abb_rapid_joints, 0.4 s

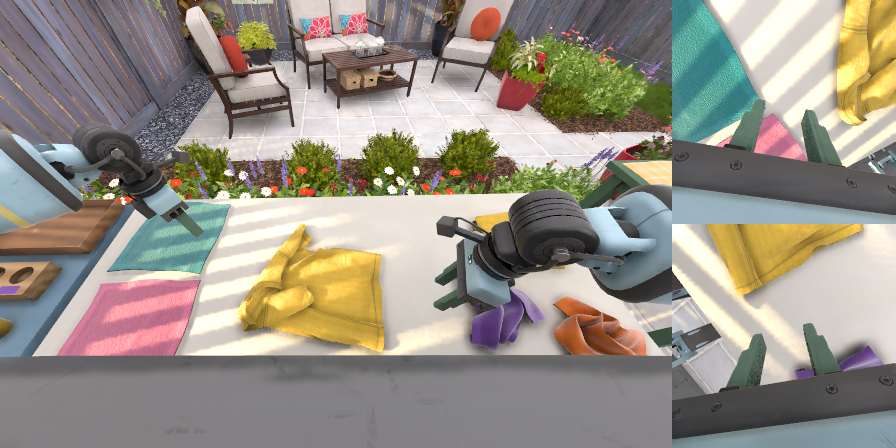R joints 100 65 -89 138 -95 73 2, 330 -203 943, 0 26 -97, 94 -32 -8, 43. L joints 102 62 -86 99 -87 82 -5, 489 336 944, 0 -17 -99, -65 -74 13, 42. Torso joints 454. Base. Head 0 52. Camera 160 0 1363, 62 0 -78, 0 -100 0
T_ROB_R: MoveAbsJ [100.5,65.3,-89.4,138.2,-95.0,72.9,2.0], vmax, fine, tool0;
T_ROB_R: g_MoveTo 43.2;
T_ROB_L: MoveAbsJ [101.9,62.2,-85.7,99.3,-86.6,81.6,-4.6], vmax, fine, tool0;
T_ROB_L: g_MoveTo 42.4;
Set_torso [454.5];
Set_base [0.0,0.0,0.0];
Set_head [-0.1,51.5];

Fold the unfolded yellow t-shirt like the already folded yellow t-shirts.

T_ROB_R: MoveAbsJ [100.9,60.9,-89.1,133.3,-93.5,74.8,-9.7], vmax, fine, tool0;
T_ROB_L: MoveAbsJ [101.0,62.1,-85.5,110.1,-90.5,79.3,10.0], vmax, fine, tool0;
T_ROB_L: g_MoveTo 45.4;
Set_base [0.0,-0.2,0.0];
Set_head [0.1,51.5];
